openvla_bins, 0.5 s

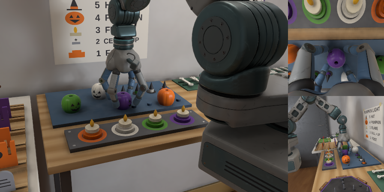R -67 5 851, -4 92 38, -92 -18 34, 70, tips 0 -44 158, 44 0 158, 0 45 157, -44 0 157. Camera 377, 4 -92 -38

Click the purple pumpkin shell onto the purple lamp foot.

128 128 128 128 128 128 75 128 137 128 118 128 128 128 120 128 137 128 128
